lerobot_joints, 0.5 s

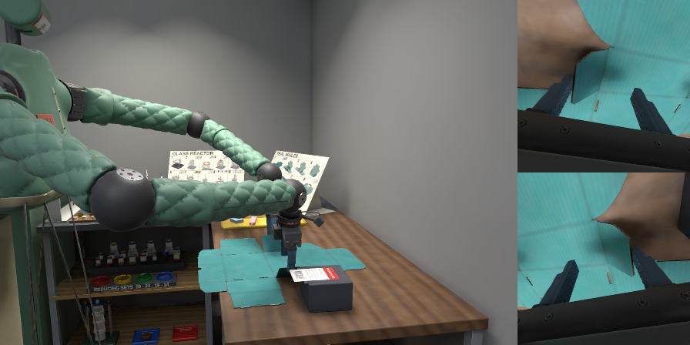R joints 65 31 -81 83 79 -75 40, 851 -78 60, -3 22 -98, 17 -96 -22, 75. L joints 78 41 -101 93 85 -60 61, 811 164 60, 4 -22 -98, 16 -96 22, 80. Torso joints 765. Base. Camera 791 -1261 503, -2 99 -15, 100 1 -2
{"right_j1.pos": 65.3, "right_j2.pos": 30.9, "right_j3.pos": -80.6, "right_j4.pos": 82.8, "right_j5.pos": 78.8, "right_j6.pos": -74.8, "right_j7.pos": 39.7, "right_grip.pos": 68, "left_j1.pos": 77.6, "left_j2.pos": 41.2, "left_j3.pos": -101.0, "left_j4.pos": 93.0, "left_j5.pos": 85.2, "left_j6.pos": -59.9, "left_j7.pos": 61.2, "left_grip.pos": 73, "t1.pos": 765.3, "forward.pos": 0.0, "left.pos": 0.0, "turn_left.pos": 0.0}

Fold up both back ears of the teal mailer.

{"right_j1.pos": 61.4, "right_j2.pos": 31.7, "right_j3.pos": -74.6, "right_j4.pos": 82.6, "right_j5.pos": 88.6, "right_j6.pos": -69.3, "right_j7.pos": 33.6, "right_grip.pos": 39, "left_j1.pos": 73.1, "left_j2.pos": 43.7, "left_j3.pos": -95.0, "left_j4.pos": 93.6, "left_j5.pos": 92.3, "left_j6.pos": -50.4, "left_j7.pos": 54.2, "left_grip.pos": 39, "t1.pos": 764.5, "forward.pos": 0.0, "left.pos": 0.0, "turn_left.pos": 0.0}
